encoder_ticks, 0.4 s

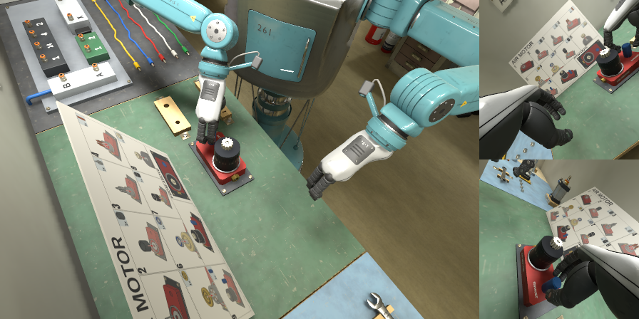R joints 111 24 -103 115 58 -75 89, 500 -30 76, 0 0 -100, 99 17 0, 27, tips 15 24 124, 21 66 126, 4 66 126. L joints 110 60 -92 105 86 -60 17, 556 248 140, 0 0 -100, -86 51 0, 29, tips 15 -25 124, 24 -69 126, 7 -69 125. Torso joints 239. Base. Camera 879 171 621, -52 -17 -84, -42 91 8
3317,2316,879,3357,2702,1196,3066,27,15,24,124,21,66,126,4,66,126,3304,2736,1006,3245,3030,1368,2240,29,15,-25,124,24,-69,126,7,-69,125,239,0,0,2048

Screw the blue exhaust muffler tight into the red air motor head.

3317,2316,879,3358,2702,1196,3066,1,15,30,124,21,61,126,4,55,126,3305,2736,1006,3245,3030,1368,2240,29,15,-25,124,24,-69,126,6,-69,125,239,0,0,2048
